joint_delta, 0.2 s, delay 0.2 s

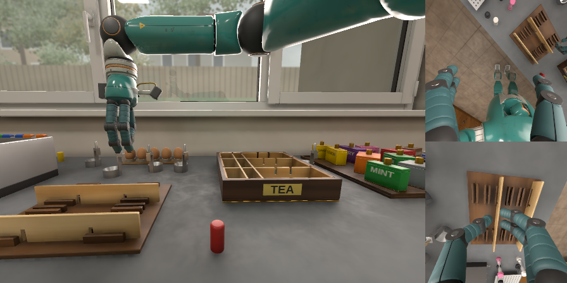R joints 113 62 -81 86 -74 88 83, 549 -182 139, -7 6 -100, -82 56 9, 12, tips 0 -15 145, 12 14 147, -12 15 147. L joints 142 58 -76 75 -61 115 -34, 486 145 416, 0 0 -100, 0 -100 0, 126, tips 0 75 145, 12 -74 147, -12 -74 147. Torso joints 415. Base. Head -46 9. Camera 165 -67 203, 69 -71 -16, -72 -70 0

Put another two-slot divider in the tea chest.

R493430490454485471603501t500499500i500499500m500501500 L500499500500500500501500 B500500500
